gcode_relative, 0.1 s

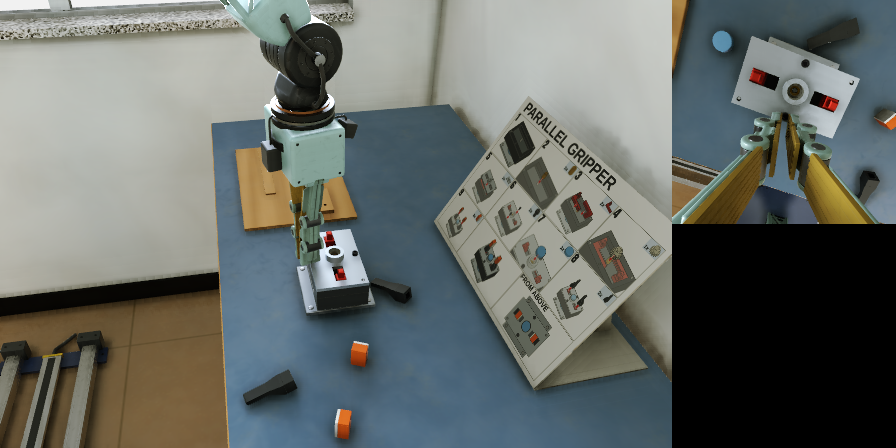R 734 221 99, 0 -1 -100, 21 -98 1, 7. Camera 628 -513 710, 16 78 -60, 98 -20 1

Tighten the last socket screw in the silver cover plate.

G91 G1 X-0.4 Y1.5 Z-1.0 A0.2 B-0.3 C-8.9 S0.0
